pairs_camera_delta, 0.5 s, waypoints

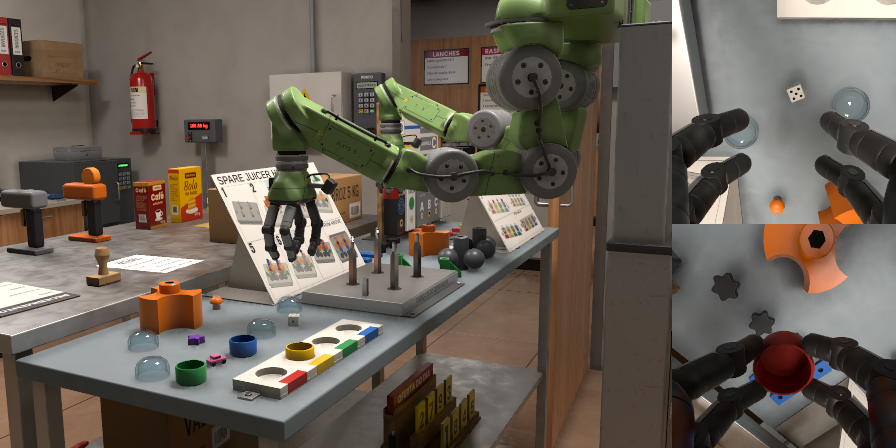R 151 -97 1929, 2 99 15, 35 13 -93, 25, tips 19 -21 146, 18 20 146, -18 21 146, -18 -21 146. L -78 49 1302, 1 99 15, -50 13 -86, 49, tips 18 32 146, 18 -32 146, -18 -32 146, -18 32 146. Base. Camera 1241, -2 -99 -15

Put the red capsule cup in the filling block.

R: position x=+0 y=-2 z=-2 rotation rx=+0.3 ry=+0.0 rz=+0.1 grip=-15 thumb thumb_x=+0 thumb_y=+8 thumb_z=-3 index index_x=+0 index_y=-12 index_z=-4 middle middle_x=+0 middle_y=-13 middle_z=-4 ring ring_x=+0 ring_y=+13 ring_z=-4 | L: position x=-1 y=+1 z=-2 rotation rx=+0.2 ry=+0.0 rz=+0.0 thumb thumb_x=+0 thumb_y=+0 thumb_z=+0 index index_x=+0 index_y=-1 index_z=+0 middle middle_x=+0 middle_y=+0 middle_z=+0 ring ring_x=+0 ring_y=+0 ring_z=+0 | base forward=-17 left=+63 turn_left=+0.1
